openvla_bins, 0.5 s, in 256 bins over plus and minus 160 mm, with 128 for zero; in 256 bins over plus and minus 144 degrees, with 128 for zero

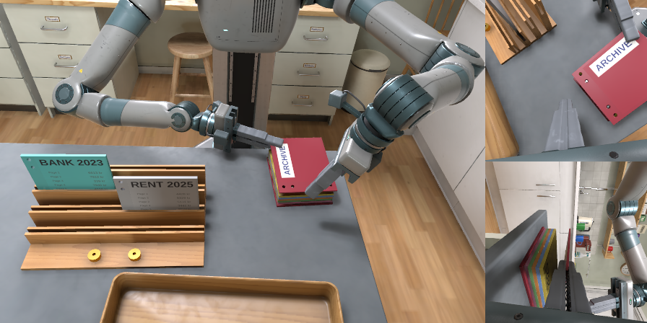R 89 -44 913, 95 29 -14, 7 -62 -79, 3. L 147 61 749, -41 60 69, 40 -56 73, 0. Base. Camera 1479, 5 -71 -71

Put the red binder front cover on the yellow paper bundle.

128 129 128 130 128 129 0 128 128 128 128 128 128 0 128 128 128
